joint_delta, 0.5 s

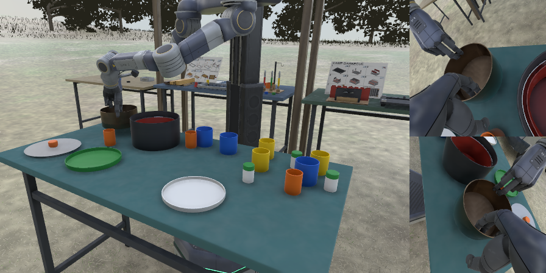R joints 76 50 -75 82 75 -89 -77, 421 -350 120, -4 -16 -99, 24 96 -16, 48, tips 15 19 124, 24 82 126, 7 82 127, -10 40 66, -22 39 60. L joints -7 65 -76 51 84 -67 -54, 475 -134 122, 4 16 -99, 24 96 16, 47, tips 15 -19 124, 24 -81 126, 7 -82 126, -10 -40 66, -21 -39 60. Torso joints 678. Base. Camera 724 1114 426, -46 -83 -32, -88 48 0

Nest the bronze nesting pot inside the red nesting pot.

R500551536679554422683483t500500500i499483498m499483496r500501500l500501500 L644557496723516399607483t500500500i499517497m500517497r500500500l500500500 B500500500
